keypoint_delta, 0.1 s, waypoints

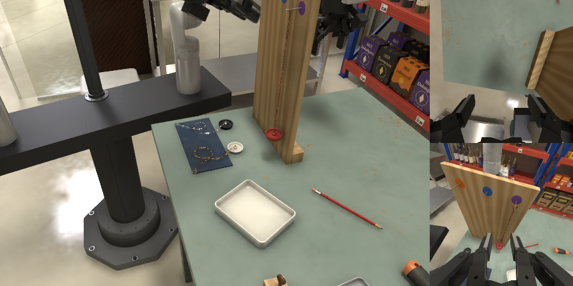R 56 229 683, 73 56 39, 54 -14 -83, 32. L 307 397 895, 0 100 0, -88 0 -47, 85. Camera 632, 0 63 77, 100 0 0

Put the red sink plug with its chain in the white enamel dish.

R517511510524481491512486483 L500500500
